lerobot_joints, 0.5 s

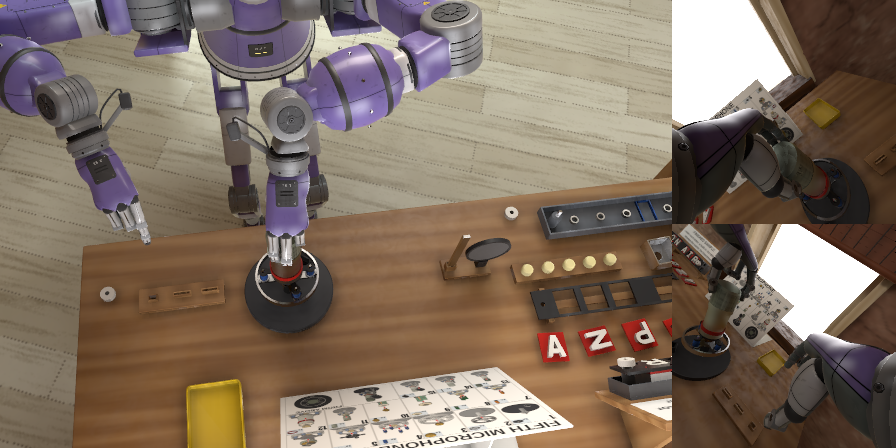R joints 149 85 -108 132 74 -54 35, 467 -251 242, 21 7 -98, 92 32 22, 51, tips 15 2 124, 15 91 126, 6 44 74, -10 41 66. L joints 141 23 -100 103 75 -73 75, 542 -13 252, 0 0 -100, -99 14 0, 56, tips 15 -10 124, 24 -82 126, 6 -82 126, -10 -40 66. Torso joints 407. Base. Camera 988 -22 1147, -45 10 -89, 17 99 3
{"right_j1.pos": 148.5, "right_j2.pos": 85.4, "right_j3.pos": -108.2, "right_j4.pos": 132.3, "right_j5.pos": 73.7, "right_j6.pos": -54.3, "right_j7.pos": 34.9, "right_grip.pos": 53, "right_thumb_x.pos": 14.7, "right_thumb_y.pos": 1.9, "right_thumb_z.pos": 124.4, "right_index_x.pos": 15.0, "right_index_y.pos": 91.3, "right_index_z.pos": 125.5, "right_middle_x.pos": 6.2, "right_middle_y.pos": 43.8, "right_middle_z.pos": 73.7, "right_ring_x.pos": -9.9, "right_ring_y.pos": 40.5, "right_ring_z.pos": 65.7, "left_j1.pos": 141.3, "left_j2.pos": 23.3, "left_j3.pos": -100.1, "left_j4.pos": 102.5, "left_j5.pos": 74.8, "left_j6.pos": -73.4, "left_j7.pos": 75.5, "left_grip.pos": 59, "left_thumb_x.pos": 15.5, "left_thumb_y.pos": -10.5, "left_thumb_z.pos": 124.4, "left_index_x.pos": 24.2, "left_index_y.pos": -81.9, "left_index_z.pos": 125.6, "left_middle_x.pos": 6.1, "left_middle_y.pos": -81.8, "left_middle_z.pos": 125.5, "left_ring_x.pos": -10.2, "left_ring_y.pos": -39.8, "left_ring_z.pos": 65.6, "t1.pos": 406.8, "forward.pos": 0.0, "left.pos": 0.0, "turn_left.pos": 0.0}

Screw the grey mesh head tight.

{"right_j1.pos": 148.5, "right_j2.pos": 85.4, "right_j3.pos": -108.2, "right_j4.pos": 132.3, "right_j5.pos": 73.7, "right_j6.pos": -54.3, "right_j7.pos": 34.9, "right_grip.pos": 53, "right_thumb_x.pos": 14.6, "right_thumb_y.pos": 1.9, "right_thumb_z.pos": 124.4, "right_index_x.pos": 15.1, "right_index_y.pos": 91.7, "right_index_z.pos": 125.5, "right_middle_x.pos": 6.3, "right_middle_y.pos": 43.8, "right_middle_z.pos": 73.8, "right_ring_x.pos": -9.9, "right_ring_y.pos": 41.0, "right_ring_z.pos": 65.5, "left_j1.pos": 141.1, "left_j2.pos": 23.9, "left_j3.pos": -99.8, "left_j4.pos": 102.8, "left_j5.pos": 74.9, "left_j6.pos": -72.6, "left_j7.pos": 73.8, "left_grip.pos": 40, "left_thumb_x.pos": 15.0, "left_thumb_y.pos": -15.1, "left_thumb_z.pos": 124.4, "left_index_x.pos": 23.2, "left_index_y.pos": -74.8, "left_index_z.pos": 125.7, "left_middle_x.pos": 6.1, "left_middle_y.pos": -75.5, "left_middle_z.pos": 124.7, "left_ring_x.pos": -10.2, "left_ring_y.pos": -40.2, "left_ring_z.pos": 64.9, "t1.pos": 406.8, "forward.pos": 0.2, "left.pos": 0.0, "turn_left.pos": 0.0}
